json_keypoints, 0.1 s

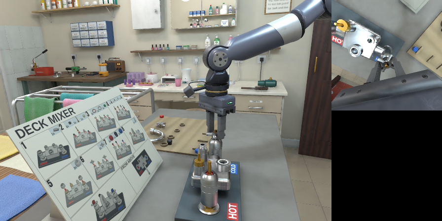R 574 210 132, 0 0 -100, 76 -65 0, 35. Base. Camera 473 920 416, 33 -90 -28, -94 -33 -4
{"arm": {"points": [573.4, 210.3, 251.6, 552.7, 228.2, 131.5, 594.3, 192.4, 131.6]}, "base": [0.0, 0.0, 0.000]}

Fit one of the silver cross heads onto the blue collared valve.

{"arm": {"points": [573.5, 210.2, 251.6, 547.2, 233.0, 131.6, 600.1, 187.4, 131.7]}, "base": [0.0, 0.2, 0.000]}
